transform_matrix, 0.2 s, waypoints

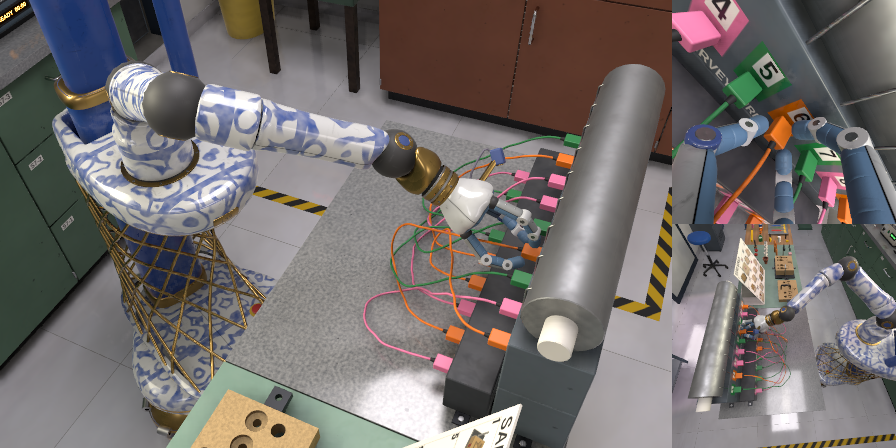R 741 292 968, 79 38 -48, 58 -73 36, 30, tips 0 -26 146, 15 9 144, -23 13 146. Base. Camera 1103 -331 1754, -55 40 -73, 64 77 -6
matrix: 0.213 0.579 0.787 0.741 0.566 -0.730 0.384 0.292 0.797 0.363 -0.483 0.968; gripper: 0.030; thumb: 0.000 -0.026 0.146; index: 0.015 0.009 0.144; middle: -0.023 0.013 0.146
base: 0.000 0.000 0.000

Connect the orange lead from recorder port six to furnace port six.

matrix: 0.213 0.580 0.786 0.717 0.566 -0.729 0.385 0.281 0.797 0.363 -0.483 0.982; gripper: 0.034; thumb: 0.000 -0.025 0.146; index: 0.021 0.012 0.146; middle: -0.022 0.013 0.147
